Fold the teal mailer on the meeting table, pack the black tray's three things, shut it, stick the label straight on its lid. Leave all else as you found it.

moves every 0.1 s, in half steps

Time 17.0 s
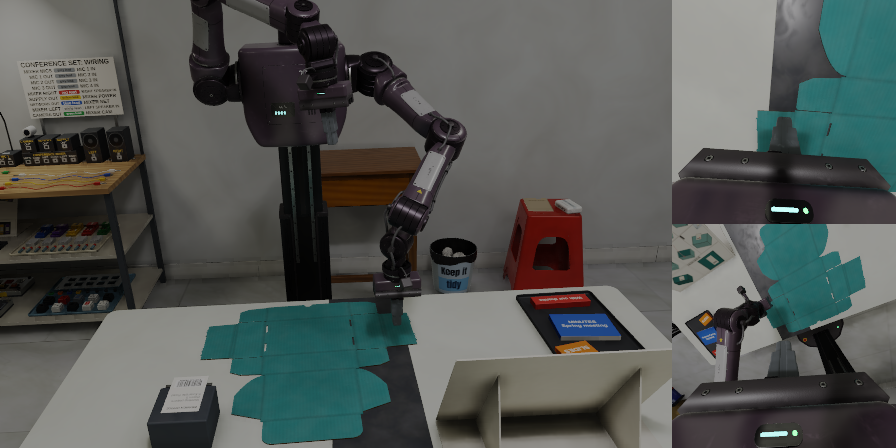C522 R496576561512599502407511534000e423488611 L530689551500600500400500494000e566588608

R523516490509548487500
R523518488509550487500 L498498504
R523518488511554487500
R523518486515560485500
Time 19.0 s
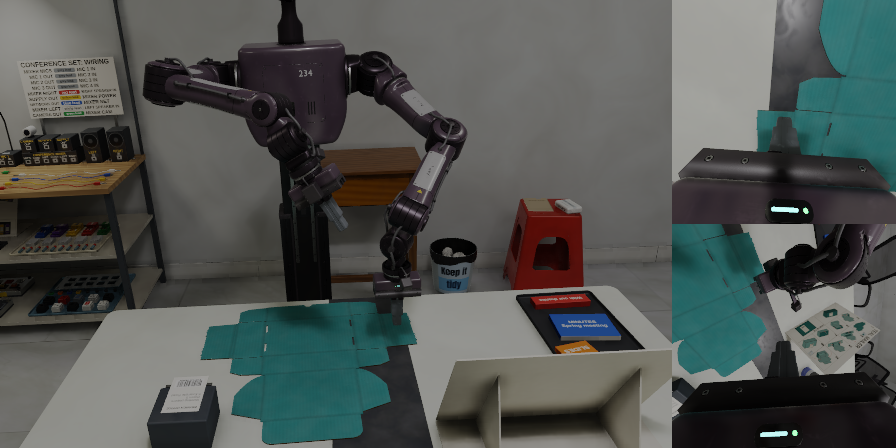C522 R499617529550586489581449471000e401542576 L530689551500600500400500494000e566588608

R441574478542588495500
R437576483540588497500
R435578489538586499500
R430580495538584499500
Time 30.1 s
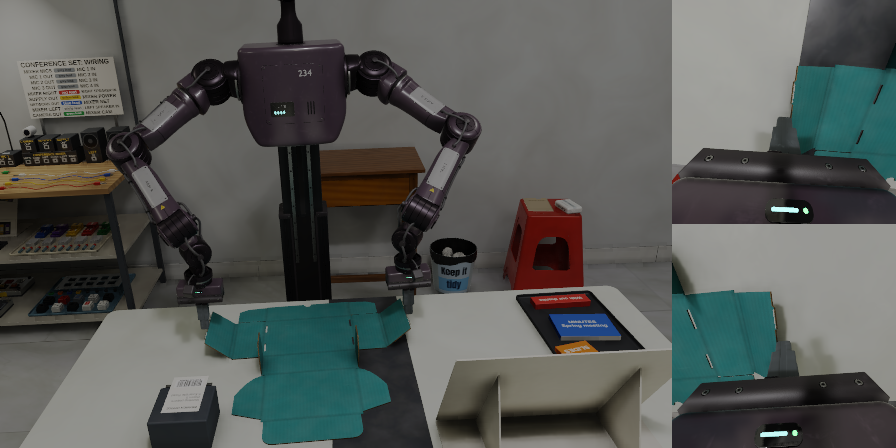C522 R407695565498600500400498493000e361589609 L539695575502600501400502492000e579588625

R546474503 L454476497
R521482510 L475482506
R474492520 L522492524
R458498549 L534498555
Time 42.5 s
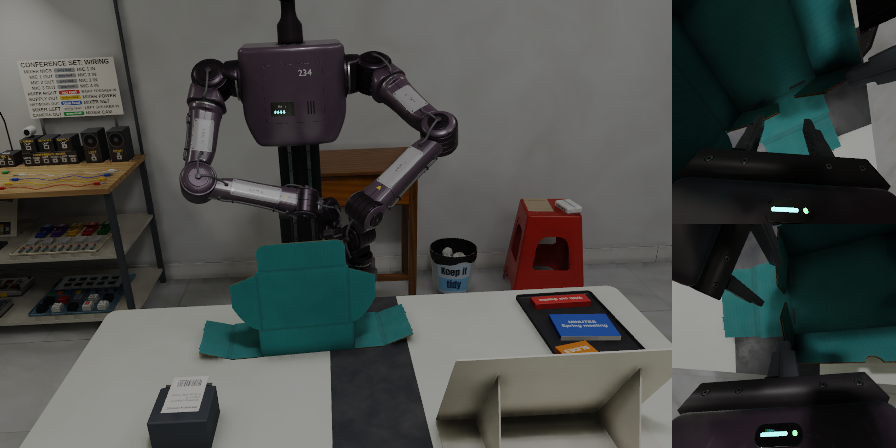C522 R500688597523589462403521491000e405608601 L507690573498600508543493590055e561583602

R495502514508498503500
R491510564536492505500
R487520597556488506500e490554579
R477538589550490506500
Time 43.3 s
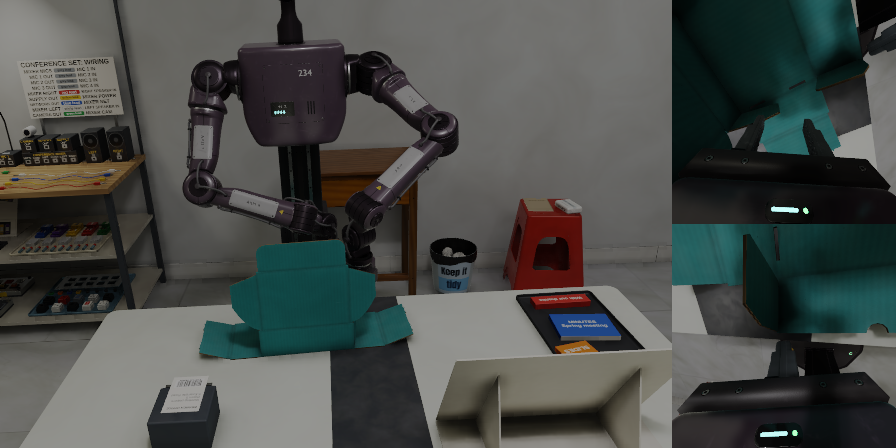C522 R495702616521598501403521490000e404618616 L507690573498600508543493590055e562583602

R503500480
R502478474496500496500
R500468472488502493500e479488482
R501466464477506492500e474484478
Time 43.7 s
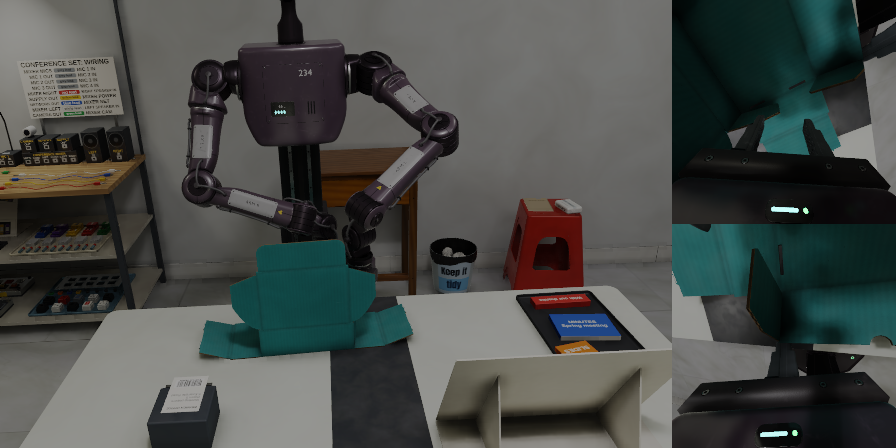C522 R496699612523597498403523490000e403616614 L507690573498600508543493590056e562583602

R503470456469510490500e472480474
R504476452463512489500e478474466
R502482450461512491500e491470457
R501488454465512491500e507468454
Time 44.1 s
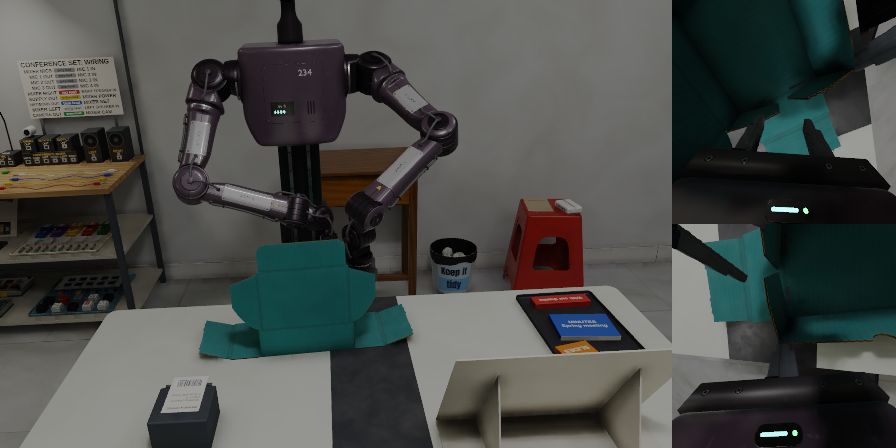C522 R497694603529591472404528490000e399611607 L507690573498600508543493590055e561583602

R501494462471510492500
R500496470480506495500
R500496478492504495500
hold
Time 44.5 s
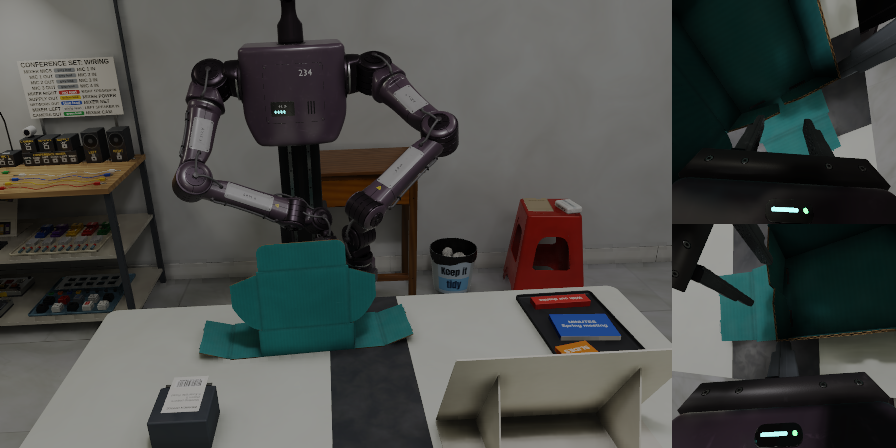C522 R498693597531585458405530491000e401607601 L507690573498600508543493590055e561583602

hold
R500500496498500500500
hold
L501514508506496498500
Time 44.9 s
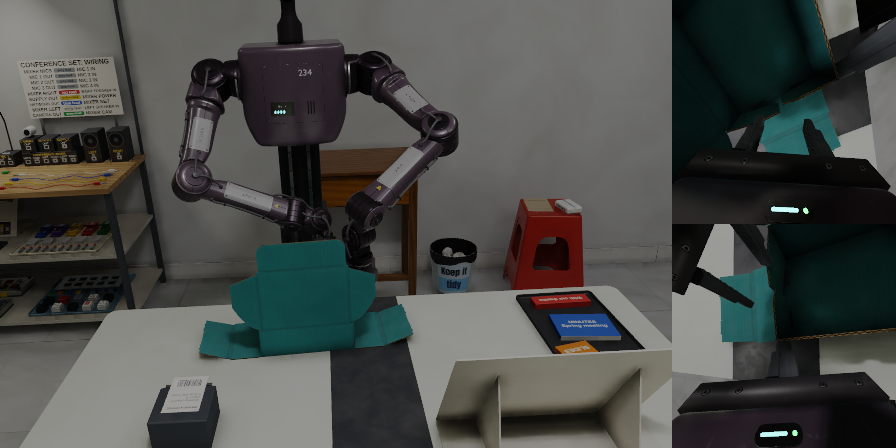C522 R498693597532585458405531491000e401607601 L507690573498600508543493590055e562582602

R498498496 L497512508512478497500
L491510509517458493500
L485510509515446491500
L483512507509442489500
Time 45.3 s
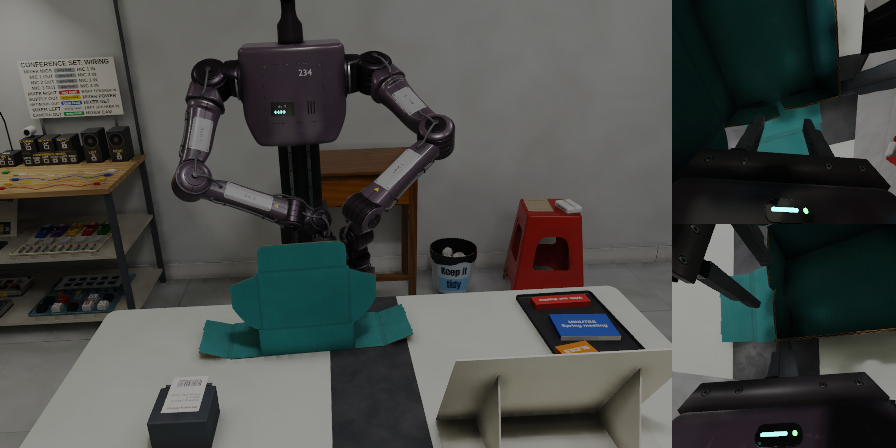C522 R498693597532585458405531491000e401607601 L506690574498599513523487597055e559585601

L485514507503442490500
L488514505497446492500
R500500504 L494514506498466494500
R497500512500500502500 L500514506500488498500
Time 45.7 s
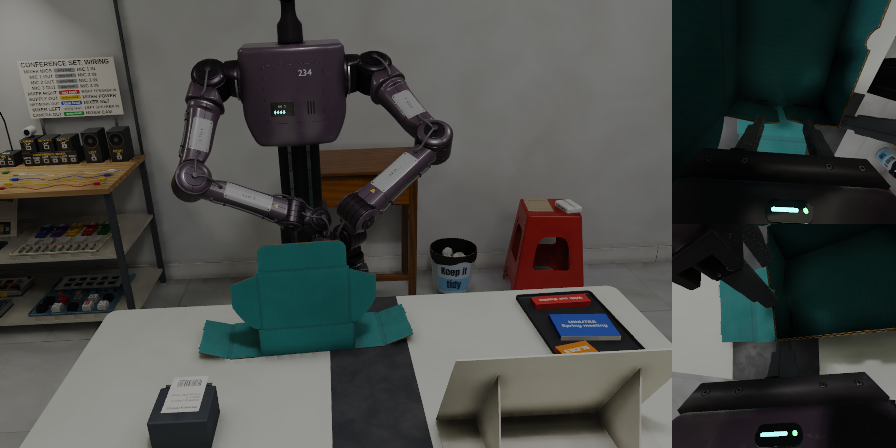C522 R497693597532585458405531491000e401607601 L502690574499599510481490598055e558588603

R497500510502500502500 L502514504496500498500
L502516500488502497500e504500502
L502518498488504499500
R494494504 L500520498492506499500
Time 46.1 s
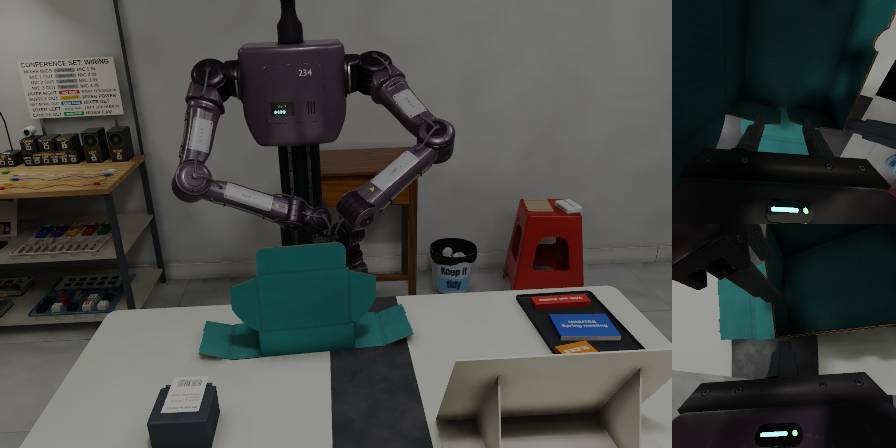C522 R497693598531586459405530491000e401608602 L502690573500600503482497598054e560587603

R459474507502498498500
R421456504506498496500e413462486
R392462490506498494500e391444488 L500520502500502500500
R377476479506496494500e382432499
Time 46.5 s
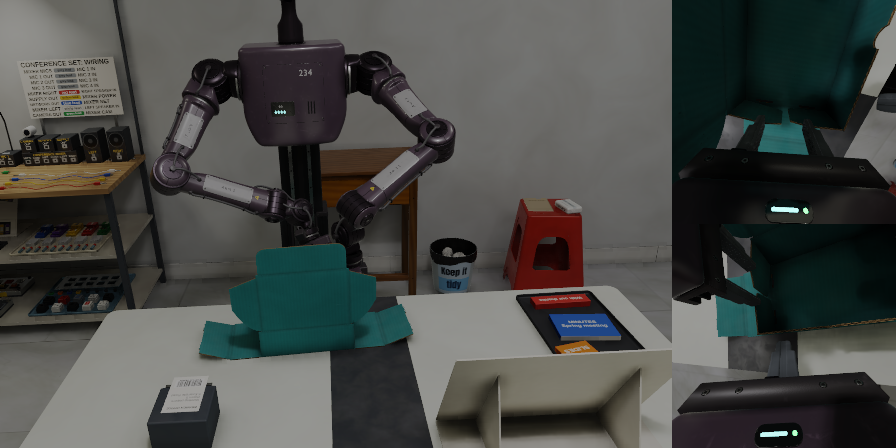C522 R482686598533586462406532491000e385600599 L502690573500600501484499599054e560587603

R372482470508496497500e383424513
R374486469508498497500e390422528
R376490467508498495500e399422541
R377492461506498494500e412424550
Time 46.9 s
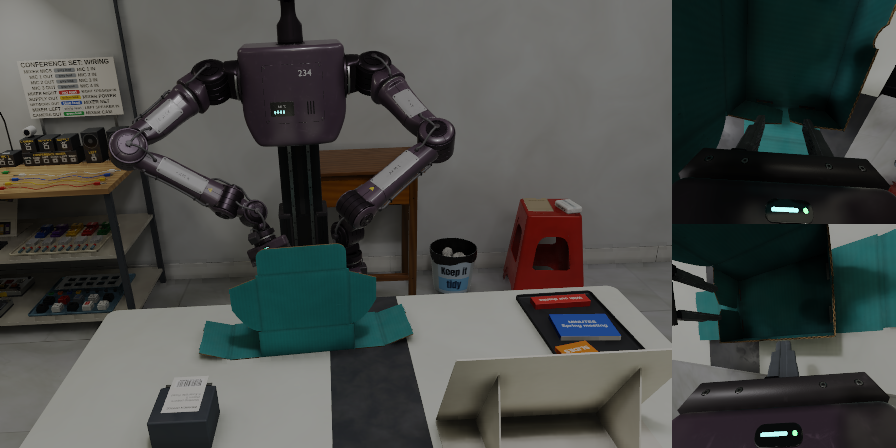C522 R454683592538587468407536491000e360583605 L502690573500600500484500599054e560587603

R379502451506498496500e430434551
R386510443508496497500e449446544
R388516438508496497500e465458534
R390518436506498496500e476468524
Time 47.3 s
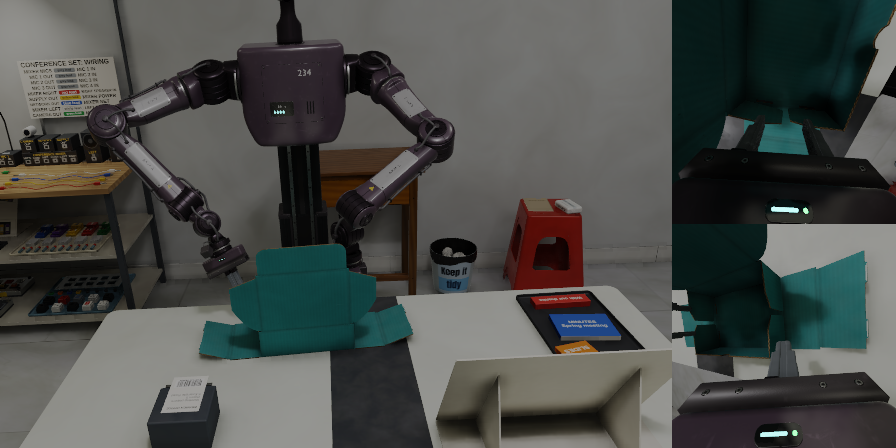C522 R427684579541587474409540490000e348570615 L501690573500600500484500599054e560587603

R391518434506498494500e487478513
R393522434508498495500
R407542435508498497500
R428564439508496497500
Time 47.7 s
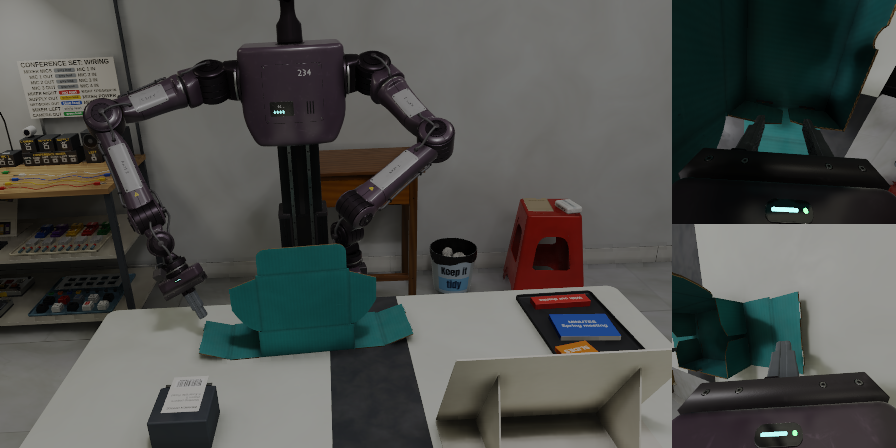C522 R406689566545587478410544491000e347569615 L501690573500600500484500599054e560587603

R465568453506496496500
R492562469506498496500
R501538488
R502510498
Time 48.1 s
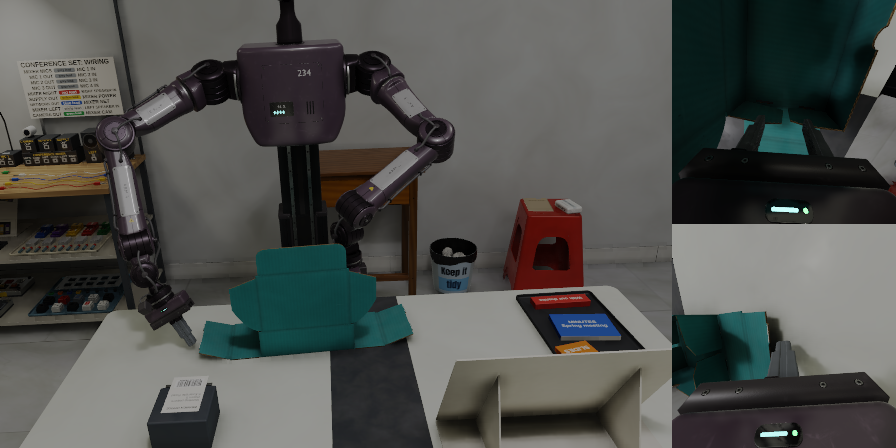C522 R399703557548586484412547492000e355578608 L501690573500600500484500599054e560587603

hold
hold
hold
hold
R504500498
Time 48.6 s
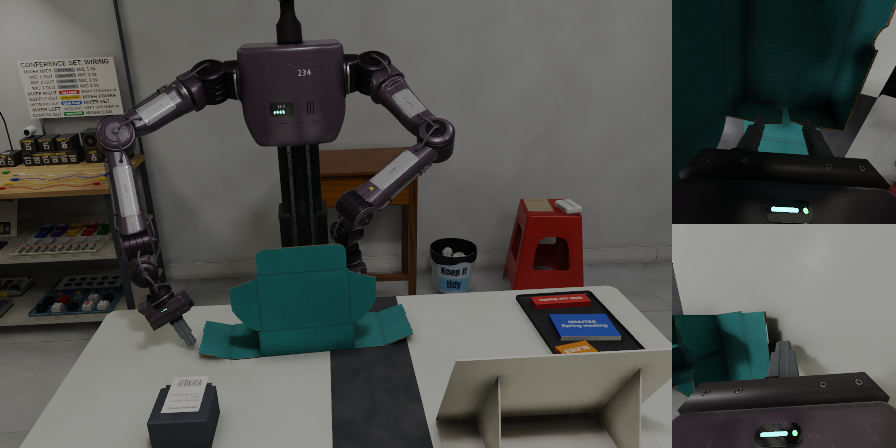C522 R399703558548586484412547492000e355578608 L501690573500600500484500599054e560587603

R504500496
R502500498
hold
hold
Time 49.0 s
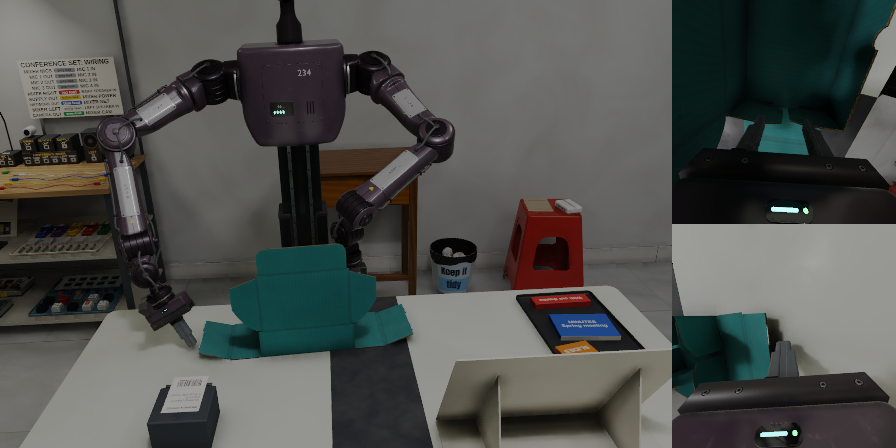C522 R399704557548586484412547492000e355578608 L501690573500600500484500599054e560587603

R526508502500500494500
R548512506501498490500
R542484505501498490500e502496494
R536452503
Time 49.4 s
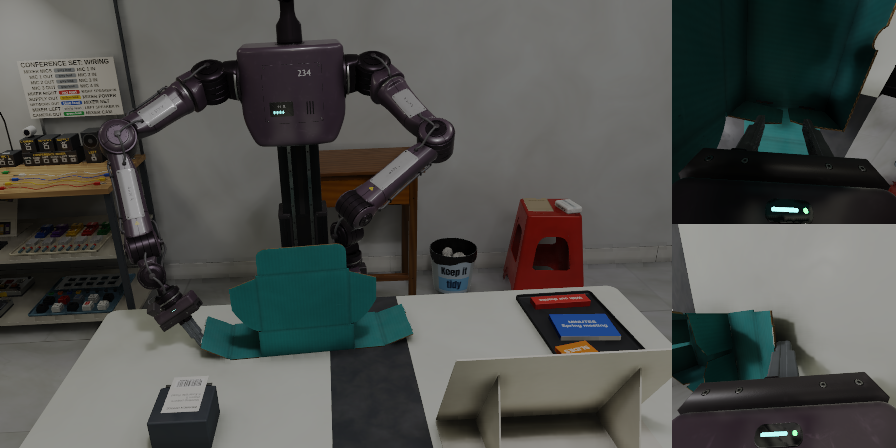C522 R406702558553583485415552491000e356579607 L501690573500600500484500599054e560587603

R538444501500500498500
R548456504500500498540
R544498503498502498540
R534534501496502500540
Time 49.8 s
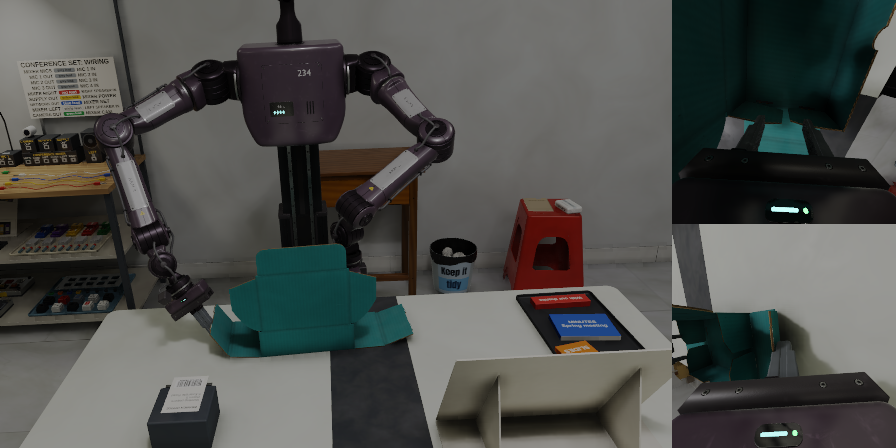C522 R414698558553583483415553492000e354576608 L501690573500600500484500599054e560587603

R524522502496502500540
R526492502496502498540
R536478503496502496540
R542470503497502492534
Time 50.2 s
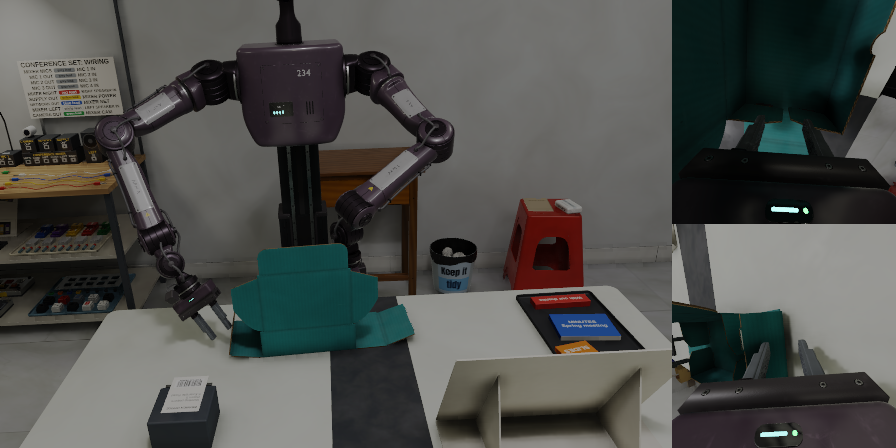C522 R420696559555581480416554492048e355578608 L501690572500600500484500599054e560587603

R556470502497502488500e500498498
R566474501495504488500e506504494
R570482501494504494500e513508489
R568488503494504502500
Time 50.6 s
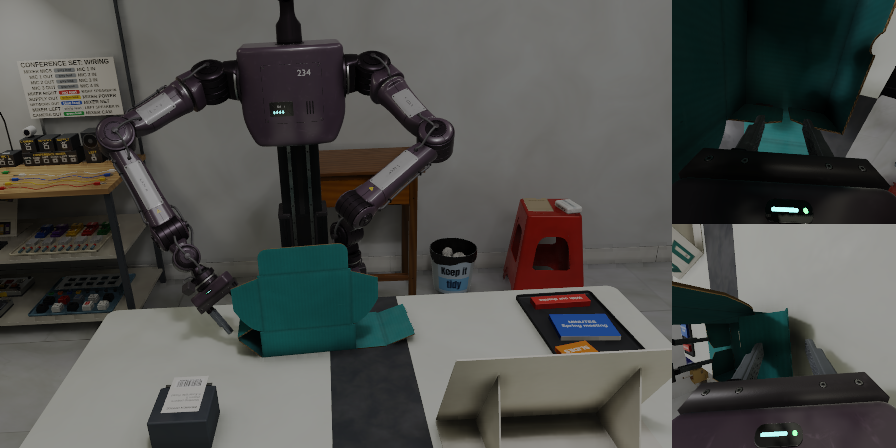C522 R432691559560577477420560492060e356578607 L501690572500600500484500599054e560587603

R566490503493504510500
R566492503493504518500
R564504503490504529497
R556518502487504541490
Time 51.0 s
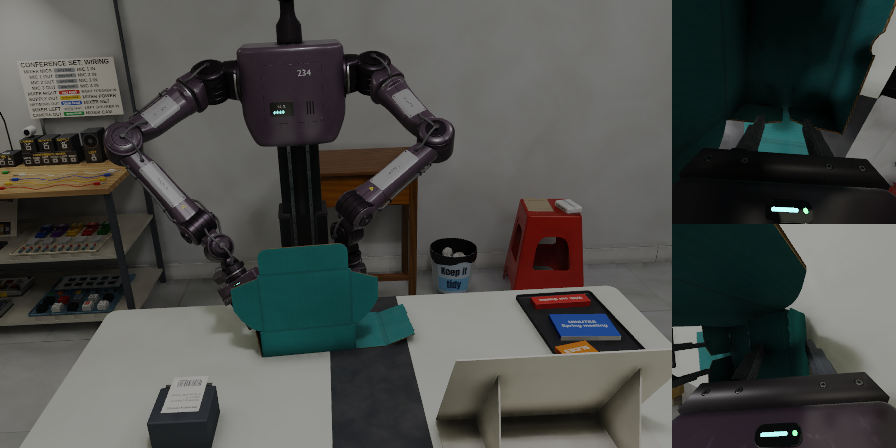C522 R447691560545584469411544491060e361581602 L501690572500600500484500599054e560587603

R532530498484504549500e570524453
R506540496484504551482e573528459
R496554496485502547500e574538471
R494558496487500537490e571542483
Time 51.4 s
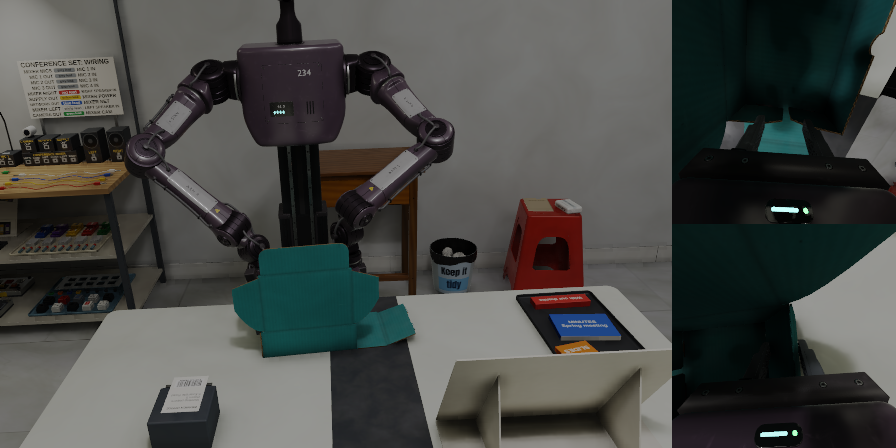C522 R448699559511589457401508490034e376587594 L501690572500600500484500599054e560587603

R488540495490500523460e543526493
R488518499495500510500 L506520506
R490514501
R490512499
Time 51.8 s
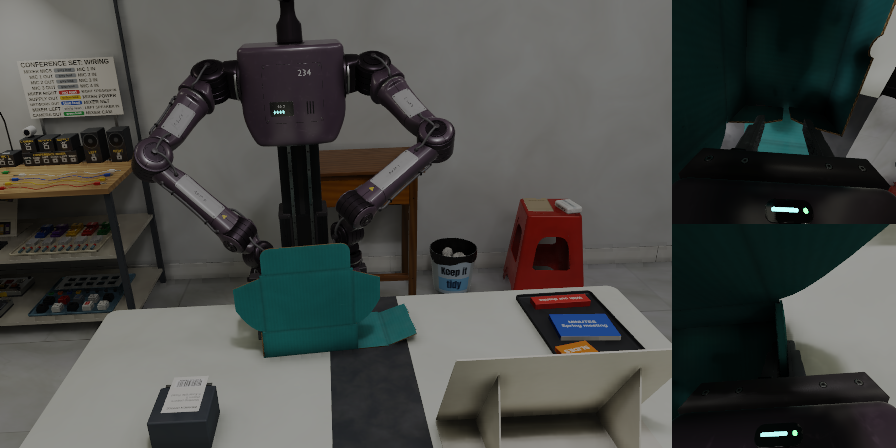C522 R446702558505588454401500489009e381590593 L501690572500600500484500599055e560587603

R490512499
hold
R492512499500502500500
hold
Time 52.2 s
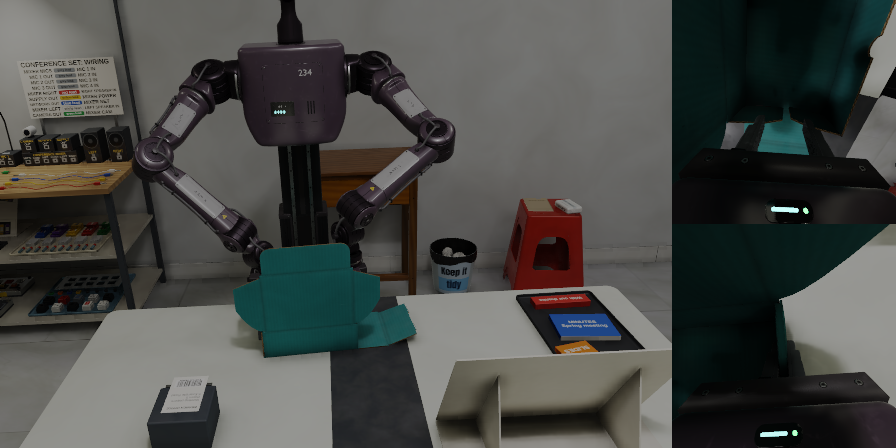C522 R446702558505588454401500489008e381590593 L501690572499600500484500599055e560587603

hold
R492512499500500500508
R492516499
R490522499
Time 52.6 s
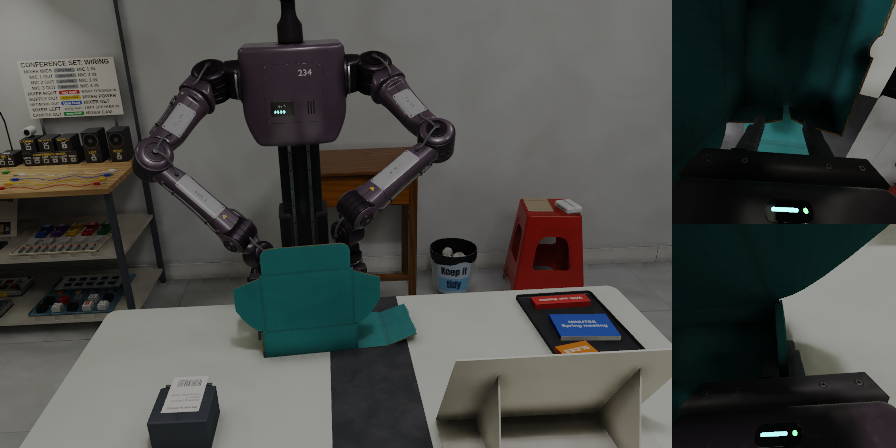C522 R446702558505588453401500489008e381590593 L501690572499600500484500599055e560587603

R488532499
R488540499500502500508 L506520506502500498500
R486538501502502500508
R486534501
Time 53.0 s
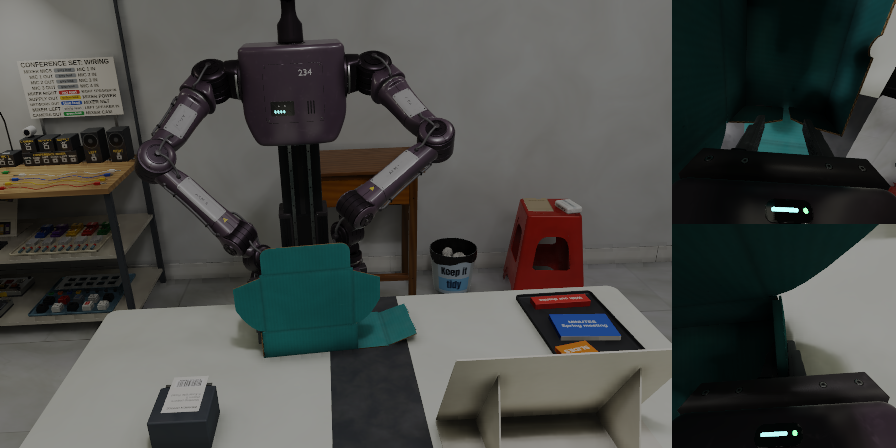C522 R446705558505589454401501490010e382591594 L501690572500600500484500599054e560587603

R486526499
R486512499496500502508
R484500499e496492496
R486498497
